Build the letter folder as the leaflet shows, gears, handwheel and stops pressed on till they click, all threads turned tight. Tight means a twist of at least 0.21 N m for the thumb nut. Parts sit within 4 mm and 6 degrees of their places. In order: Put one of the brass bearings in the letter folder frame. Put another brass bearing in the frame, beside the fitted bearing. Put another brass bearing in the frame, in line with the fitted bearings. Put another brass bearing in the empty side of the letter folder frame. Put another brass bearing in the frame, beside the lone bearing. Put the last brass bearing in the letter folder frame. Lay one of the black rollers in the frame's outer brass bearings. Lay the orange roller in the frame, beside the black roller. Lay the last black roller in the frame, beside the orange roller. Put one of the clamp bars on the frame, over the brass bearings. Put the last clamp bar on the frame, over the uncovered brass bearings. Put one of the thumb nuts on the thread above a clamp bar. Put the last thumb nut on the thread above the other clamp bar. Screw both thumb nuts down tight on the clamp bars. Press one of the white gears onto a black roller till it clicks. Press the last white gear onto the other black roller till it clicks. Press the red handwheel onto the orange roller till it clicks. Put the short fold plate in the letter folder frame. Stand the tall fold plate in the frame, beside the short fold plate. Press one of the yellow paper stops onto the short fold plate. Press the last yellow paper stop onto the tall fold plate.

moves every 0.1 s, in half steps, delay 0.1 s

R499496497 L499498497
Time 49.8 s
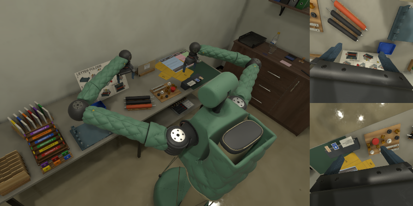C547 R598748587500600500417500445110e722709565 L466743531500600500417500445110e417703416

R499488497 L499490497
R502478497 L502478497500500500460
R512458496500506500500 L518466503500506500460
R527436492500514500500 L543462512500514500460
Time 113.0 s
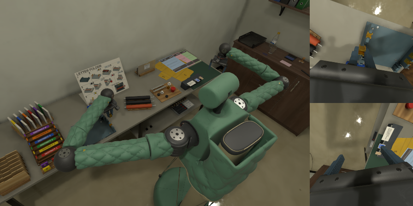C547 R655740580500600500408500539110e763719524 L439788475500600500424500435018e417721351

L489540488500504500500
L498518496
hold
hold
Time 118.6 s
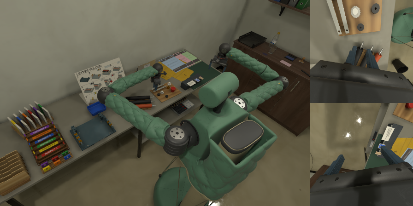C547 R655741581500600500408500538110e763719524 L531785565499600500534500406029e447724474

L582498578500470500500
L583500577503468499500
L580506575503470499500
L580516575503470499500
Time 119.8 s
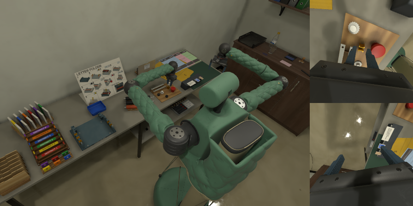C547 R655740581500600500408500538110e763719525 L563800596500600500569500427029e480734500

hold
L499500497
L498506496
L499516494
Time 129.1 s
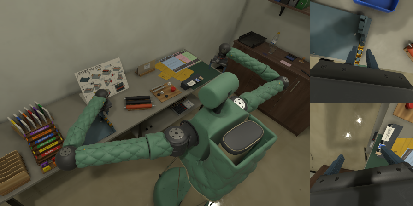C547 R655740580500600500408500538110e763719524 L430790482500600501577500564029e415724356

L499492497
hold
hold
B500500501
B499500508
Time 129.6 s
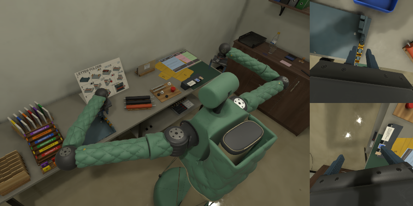C547 R655740581500600500408500538110e763719524 L430789482500600500577500564029e415724356

B496499522
B494498538
B492497552
B490497562
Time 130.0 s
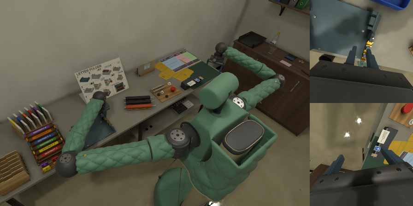C547 R642741583500600499405500531110e752719538 L426789467500600500572500570029e423724336

B489496570
B488496576
B488496573
B489497570
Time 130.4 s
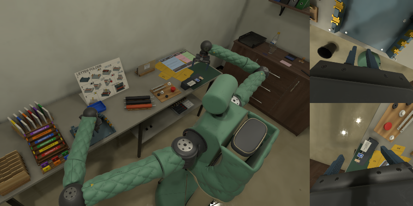C547 R606740582500600500400500509110e726718561 L421789421500600501554500584029e444724297

B490497562
B492498549
B495498534
B498499518
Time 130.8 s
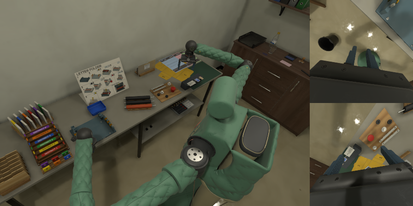C547 R584740578500600500400500495110e704718574 L423789393500600501542499591029e464724272

hold
hold
L501496498
hold
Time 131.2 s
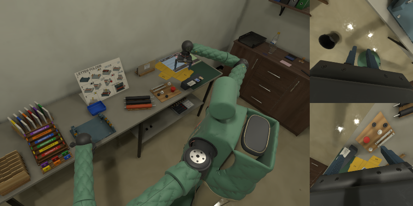C547 R580741578500600500400500493110e702718575 L423789390500600500540500591029e466724270

hold
hold
hold
L502486501
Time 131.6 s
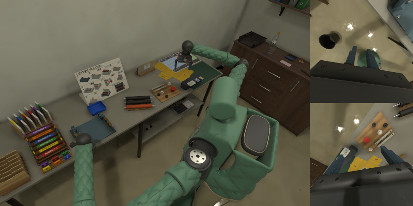C547 R581740578500600500400500493110e703718575 L423789390500600500540500591029e466724271

L502470504
L509448518500498500500
L517436539500496500512
L527444567500492500500
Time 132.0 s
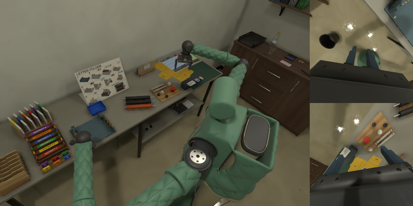C547 R581740578500600500400500494110e703718575 L424782393500600501540500592029e463722273

L534462589500490500500
L539482602500490500500e443496589
L539498602500490500500e445496593
L540502603500490500500
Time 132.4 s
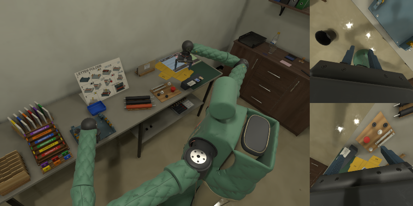C547 R581740578500600500400500494110e702719575 L431776411500600500534500594041e453721289

L539504602500488500500
L537504601500488500500
L537506601501490498500
L539504602503490499500
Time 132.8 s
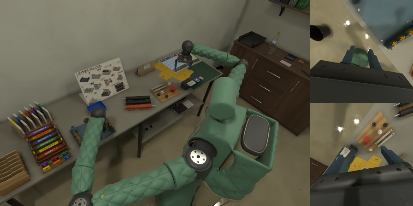C547 R581740578500600500400500494110e702719575 L439777433500600500526500597041e444723309

L539504602502490501500e468506609
L539504602500488500500e472506614
L539504602500488500500e476506615
L538508599502490501500e483510617
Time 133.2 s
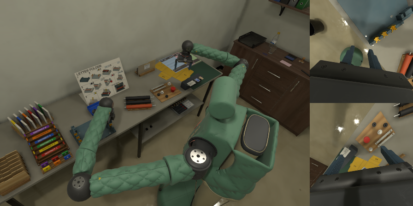C547 R581740578500600500400500494110e703718575 L447778455500600500518500598041e439724331

L537504601502490501500e487510617
L537504601500490500500e491508618
L539504602501488498500
L537504601502488501500
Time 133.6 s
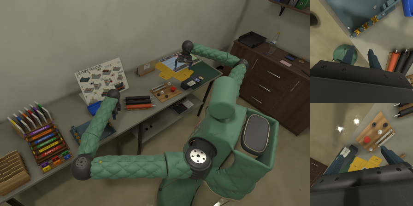C547 R581740578500600500400500494110e703719575 L454780477500600499511501599041e437725354

L537504601502490501500
L538504599502490501500
L538504599502490501500
L540504603500490500500
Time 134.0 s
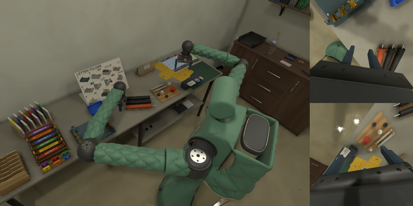C547 R581741578500600500400500494110e703719575 L462782498500600500502500600041e439726377

L537504601500490500500
L539504602503488499500e531504614
L537504601503488499500
L539504602502490501500
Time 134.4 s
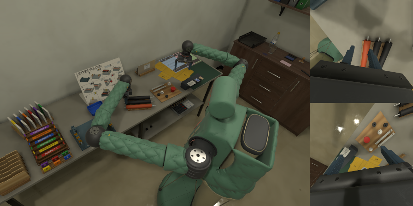C547 R581741578500600500400500494110e702718575 L470783520500600500495500600041e444727398

L539508602502490501500
L535518597502490501500
L534534592500490500500
L526552571500492500500
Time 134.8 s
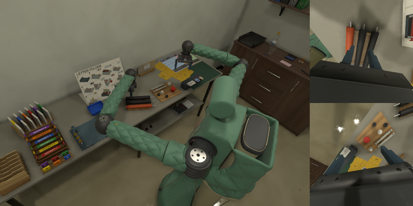C547 R581741578500600500400500494110e702718575 L479788544500600499486501599041e454729419

L518562549502494501500
L510556524
L504536505
L501516498
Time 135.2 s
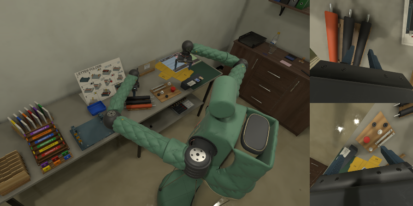C547 R581740578500600500400500493110e702718575 L481799551500600499484501599041e458735426

hold
hold
hold
hold
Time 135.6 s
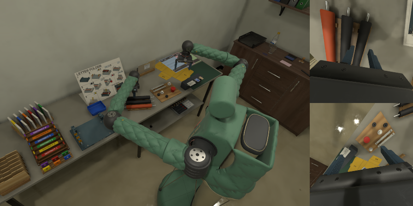C547 R581740578500600500400500494110e702718575 L481800551500600500484500599041e459735426

hold
hold
L499496494
hold
hold
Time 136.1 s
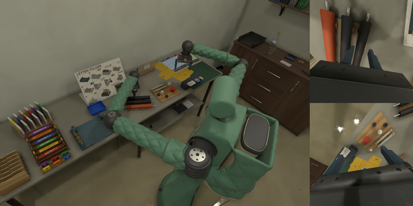C547 R581740578500600500400500494110e702718575 L481800551500600500484500599041e458735426

hold
L502506497
L503516495
L503530495
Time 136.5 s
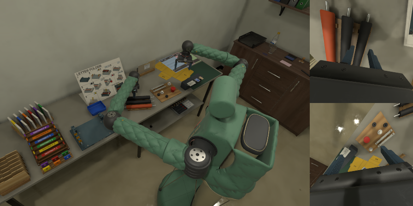C547 R581740578500600500400500494110e702718575 L481802551500600500484500599041e458736426

L502536497
L501534498
L501524498
hold
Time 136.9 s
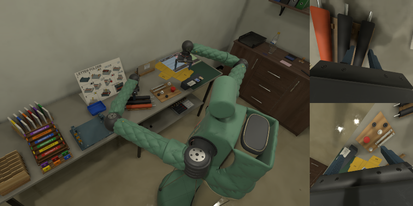C547 R581740578500600500400500494110e702718575 L481809551500600500484500599041e459740426

hold
hold
L501496496500500500460
hold
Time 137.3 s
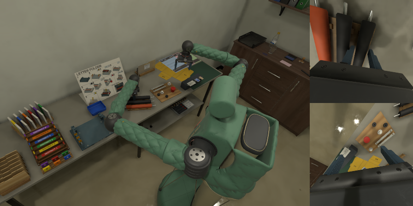C547 R581740578500600500400500494110e702718575 L481810550500600500484500599039e459740426

hold
L501498498
hold
hold
hold
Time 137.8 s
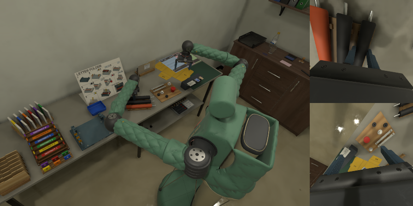C547 R581740578500600500400500494110e702718575 L481810550500600500484500599032e459740426

hold
L499484497
L499468494
L494440488502498501500
L484420477501496498500
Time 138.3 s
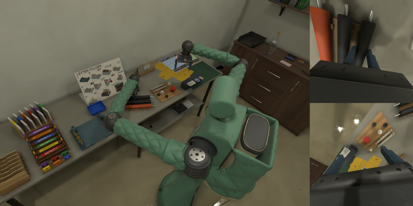C547 R581741578500600500400500494110e702719575 L481806550500600500484500599032e458737425

L464416453501492498500
L447432432501490498500
L435454418501488498500
L428470414498486499500
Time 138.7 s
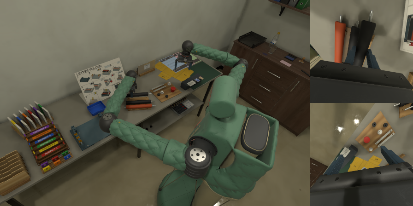C547 R581740578500600500400500493110e702718575 L473792540500600501478499598032e450731412

L428482411498486499500
L429484410498486499500
L432486412500486500500
L428486411500486500500
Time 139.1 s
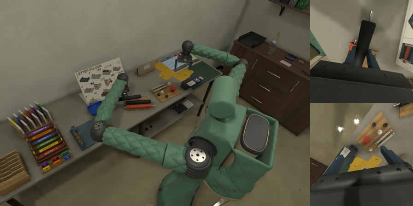C547 R581740578500600500400500494110e703719575 L458789522500600500469500595032e443729394

L428486411501486498500
L426486410501486498500
L428486411500486500500
L429486412498486499500
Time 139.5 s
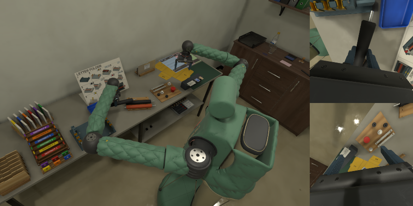C547 R581740578500600500400500494110e703719575 L442787504500600501459500591032e439729375

L429486412498486499500
L429486412500486500500e493492432
L429486410500486500500
L429486410501486498500
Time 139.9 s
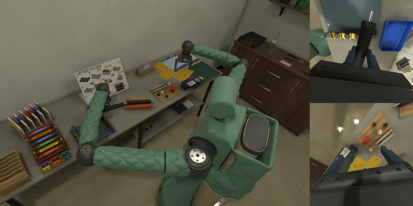C547 R581741578500600500400500494110e703719575 L427785486500600500450500587032e437727357

L429486412501486498500
L429490412500486500500
L428500411500486500500
L433514417500488500500
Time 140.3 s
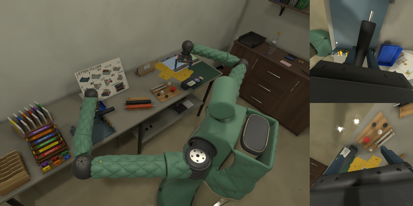C547 R581740578500600500400500494110e703719575 L412784468500600500442500581032e437727342

L446538431500490500500
L462556449500492500500e505524479
L479554471e502522497
L491532489e501516506
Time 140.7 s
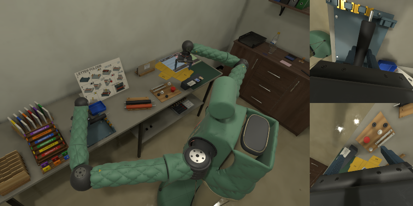C547 R581740578500600500400500494110e703718575 L402793456501600500436501577032e439730334

L501516496e499512512
hold
hold
hold
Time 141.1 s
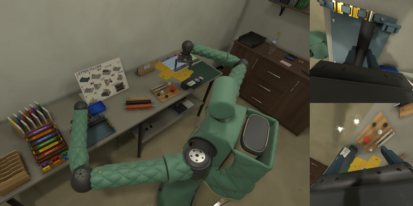C547 R581741578500600500400500494110e703719575 L401796455500600500436500577032e439731334

L499500497
L499506497503498499500
L501514498
L501516498501500498500
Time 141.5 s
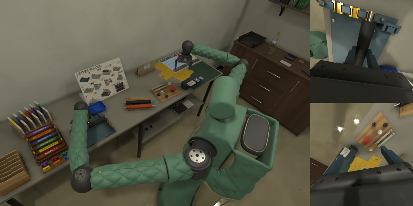C547 R581740578500600500400500494110e703719575 L401799455500600500436500576032e439732334

L501514498
L501510498
hold
hold
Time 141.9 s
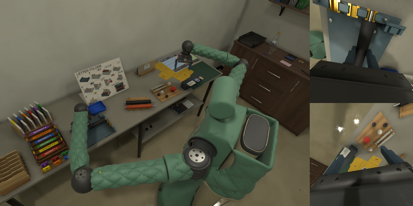C547 R581740578500600500400500494110e703719575 L401802455501600500436500577032e439734334

hold
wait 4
L504496498
hold
L501496498
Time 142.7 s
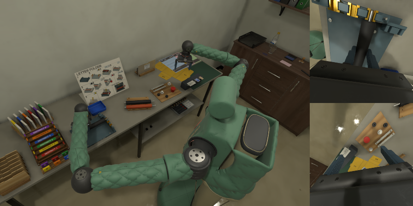C547 R581740578500600500400500494110e703719575 L402802455501600500436500577032e439734334

L499496497
L499498497500500500510
L501498498500500500506
hold
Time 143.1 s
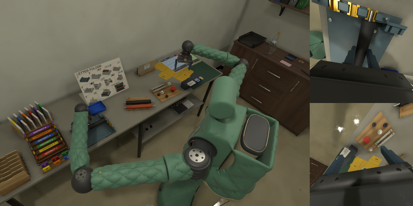C547 R581740578500600500400500494110e703718575 L401802455501600500436500577042e439734335

hold
hold
hold
L502496497
